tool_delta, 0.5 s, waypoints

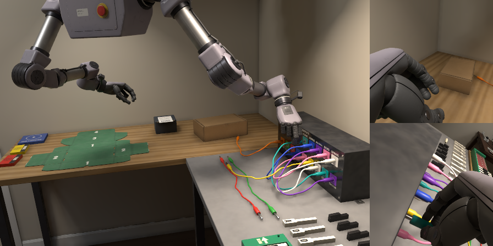R 392 457 1194, 8 100 0, 7 0 -100, 6, tips 14 35 124, 21 57 125, 5 56 125, -12 43 56, -28 40 51. L -279 344 1554, 63 75 -20, -51 21 -83, 22, tips 15 -28 124, 22 -65 125, 5 -66 125, -11 -40 66, -27 -38 59. Base. Camera 596, -2 29 96, 100 6 0

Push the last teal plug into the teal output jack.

R511498498500500500494t508539479i498474486m500483490r500500500l500499501 L500500500500500500501t500500501i500499500m500499499r500500500l500500500 B500500500
